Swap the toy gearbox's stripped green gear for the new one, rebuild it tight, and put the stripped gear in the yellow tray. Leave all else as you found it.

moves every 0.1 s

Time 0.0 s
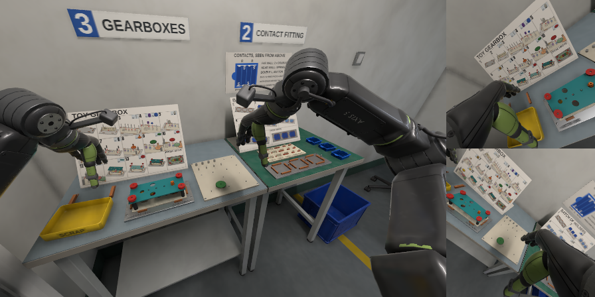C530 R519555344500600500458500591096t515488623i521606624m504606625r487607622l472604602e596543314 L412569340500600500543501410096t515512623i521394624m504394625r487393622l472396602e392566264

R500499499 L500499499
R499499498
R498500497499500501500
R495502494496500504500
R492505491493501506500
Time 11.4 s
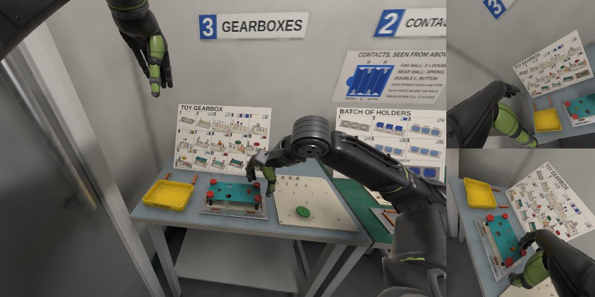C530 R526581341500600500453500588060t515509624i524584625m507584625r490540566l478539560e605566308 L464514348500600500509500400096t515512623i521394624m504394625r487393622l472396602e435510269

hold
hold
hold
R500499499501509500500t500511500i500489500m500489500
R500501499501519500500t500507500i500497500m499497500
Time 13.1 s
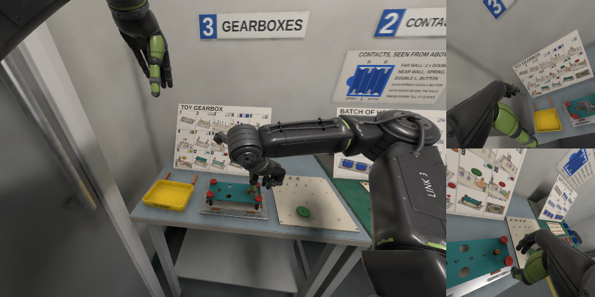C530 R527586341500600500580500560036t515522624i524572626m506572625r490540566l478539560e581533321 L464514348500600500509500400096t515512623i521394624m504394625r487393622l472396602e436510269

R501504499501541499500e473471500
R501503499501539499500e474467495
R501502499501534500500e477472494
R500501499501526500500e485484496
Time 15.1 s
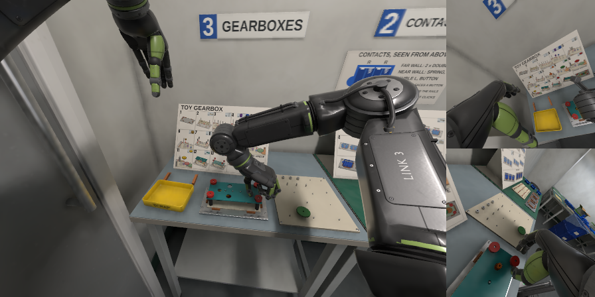C530 R526593342500600500600500491036t515521624i524572626m506572625r490540566l478539560e566520321 L464514348500600500509500400096t515512623i521394624m504394625r487393622l472396602e436510269

R499502499e498500501
R499502499e498500501
R499502499e498500500
R499502499e498500500
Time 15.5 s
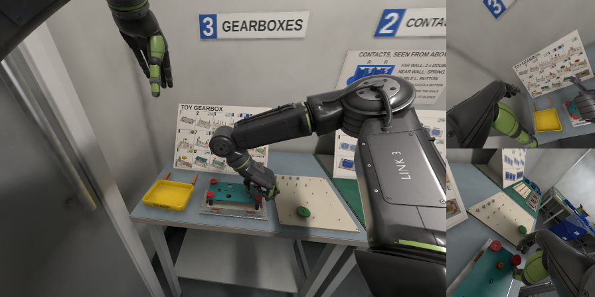C530 R526594343500600500600500491036t515521624i524572626m506572625r490540566l478539560e565520321 L464514348500600500509500400096t515512623i521394624m504394625r487393622l472396602e436510269

R500502499e498499500
R500502499
R500502499
R500502499
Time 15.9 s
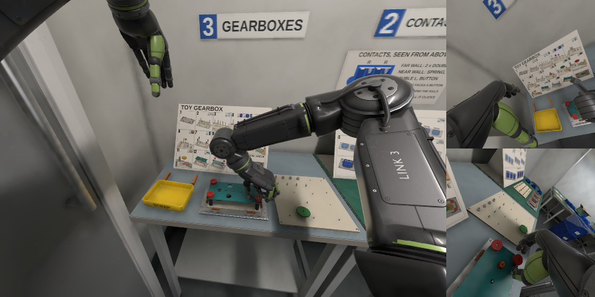C530 R526596343500600500600500491036t515521624i524572626m506572625r490540566l478539560e565520321 L464514348500600500509500400096t515512623i521394624m504394625r487393622l472396602e436510269

R500502498
R499502498e497497499
R500499499e499500500
R500498499
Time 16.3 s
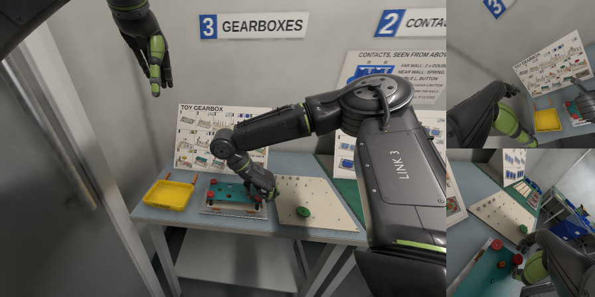C530 R526596343500600500600500491036t515521624i524572626m506572625r490540566l478539560e565519321 L464514348500600500509500400096t515512623i521394624m504394625r487393622l472396602e436510269

hold
hold
hold
hold
R499498499t500508500i500491500m500492500
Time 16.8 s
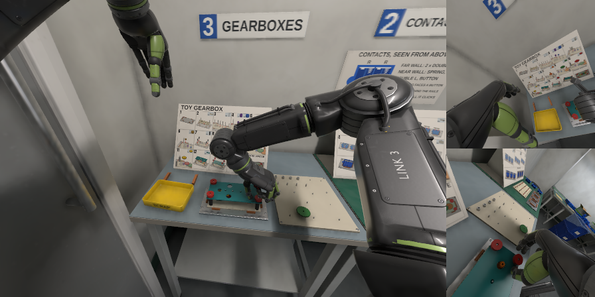C530 R526596343500600500600500491036t515521624i524572626m506572625r490540566l478539560e565520321 L464514348500600500509500400096t515512623i521394624m504394625r487393622l472396602e436510269

R499497499t500503500i500498500m500499500
R499497499500499500500t501511498i500494499m500495499r500500498l501500498
R499498499500497500500t500504500i500494500m500495500r500500499l501500500
R499499499500494500500i500495500m500496500r500500501
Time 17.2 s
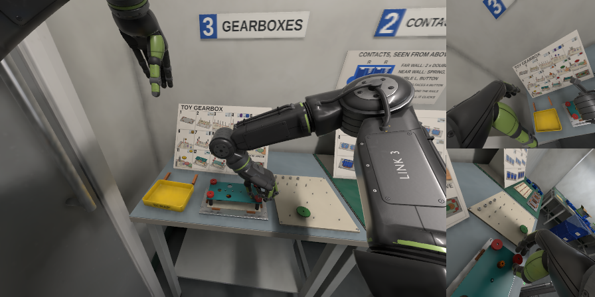C530 R525596343500600500600500493022t515529624i524565625m506566625r490540565l479539559e564519321 L464514348500600500509500400096t515512623i521394624m504394625r487393622l472396602e436510269

R500499498500490500500t500496501i500496500m500496501r500500501l500500501
R500499498500479500500t500504499m500498499
R500499499499467500500t501515496i499493498m500495498r500500497l500500498e512496494
R499499499499457501500t502523492i498489496m500491495
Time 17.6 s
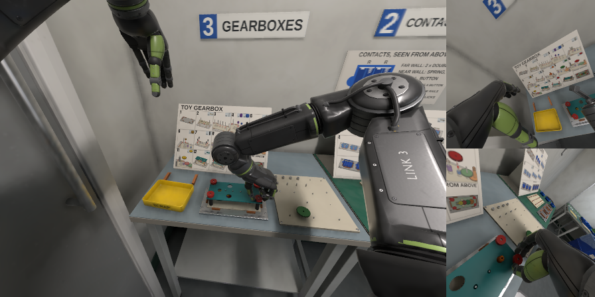C530 R526596343500600500597500524018t516530624i524563626m506563625r490540566l479539559e568518319 L464514348500600500509500400096t515512623i521394624m504394625r487393622l472396602e436510269

R499499498499450501500t501518494i498490497m500492497r500500497l501500497
R499500498499446501500t500514495i499492497m500494497r500500497l501501497e545520491
R499500498499445501500t500516494i499490496m500493497r500500497e555537490
R499500498499446501500t501519494i498489496m499492497r500500497l500500498e559548485
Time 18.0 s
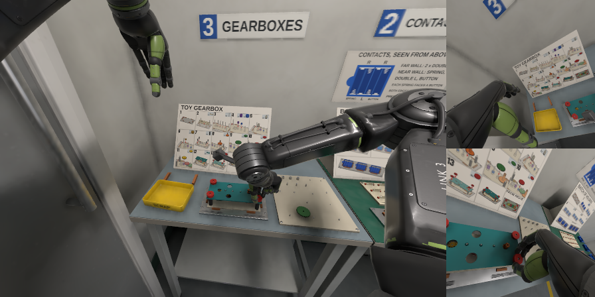C530 R526596342500600499551501586017t516531623i524562625m506563624r490540561l479540556e586527315 L464514348500600500509500400096t515512623i521394624m504394625r487393622l472396602e436510269

R499500498499446501500t501520493r500500497l500500498e557553477
R499501498499448500500m500491497l500500498
R499501498499450500500r500501497l500501498
R499501498499452501500
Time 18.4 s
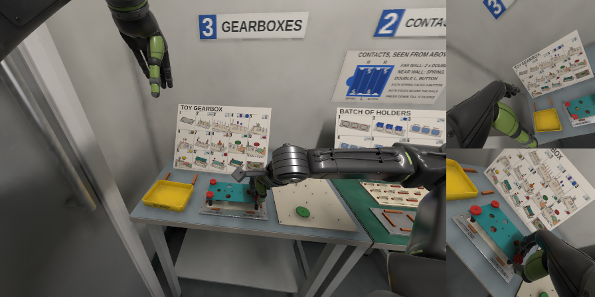C530 R526595343501600500475500597016t515531624i523562625m506563624r491540558l479540553e607546304 L464515348500600500509500400096t515512623i521394624m504394625r487393622l472396602e435510269

R499502498498454502500
R499502498498455501500r499501499l500501499
R498502498498456501500
R498502498497456501500
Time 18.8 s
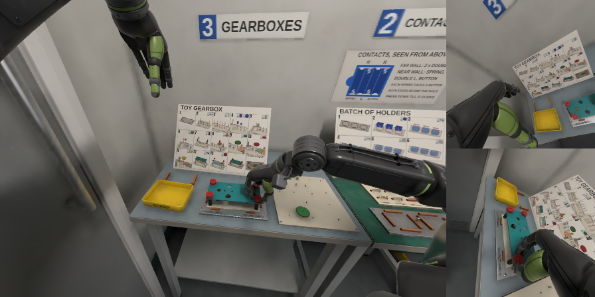C530 R526595343501600501420500560016t515530624i523561625m506562624r490542557l478541552e613555297 L464515348500600500509500400096t515512623i521394624m504394625r487393622l472396602e435510269

R499501498497455501500r500501499l500501499
R499501498498454501500
R499501498498452501500
R499501499497449501500
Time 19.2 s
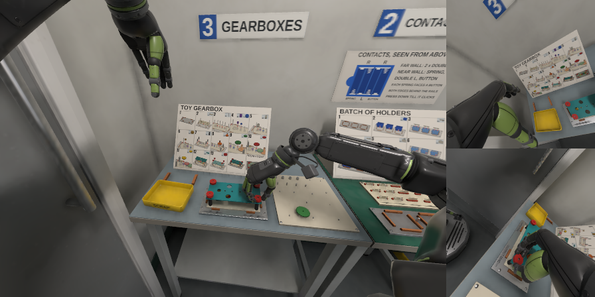C530 R526595343500600502400500496016t515530624i523561625m506562624r490542556l478542551e610552302 L464515348500600500509500400096t515512623i521394624m504394625r487393622l472396602e435510269

R499500499497446500500
R499500499498445500500
R499500500498445501500
R499499500497445500500
